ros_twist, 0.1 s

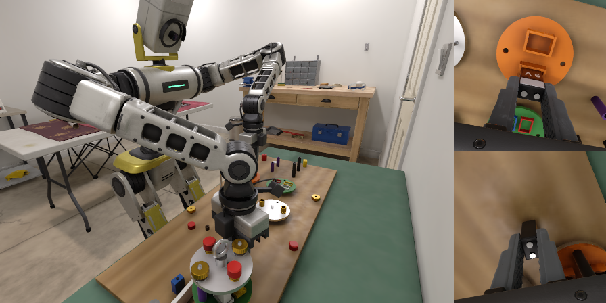R 516 -268 56, 0 0 -100, 96 -29 0, 16. L 357 90 83, 1 -1 -100, -1 100 -1, 25. Base. Camera 704 -578 424, -52 77 -36, 83 55 -2

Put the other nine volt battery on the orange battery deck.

right_twist: {linear: {x: 0.000, y: 0.000, z: 0.000}, angular: {x: 0.00, y: 0.00, z: 0.00}}
right_gripper: {position: 0.000}
left_twist: {linear: {x: 0.000, y: 0.000, z: 0.000}, angular: {x: 0.00, y: 0.00, z: 0.00}}
left_gripper: {position: 0.000}
cmd_vel: {linear: {x: 0.000, y: 0.000}, angular: {z: 0.00}}
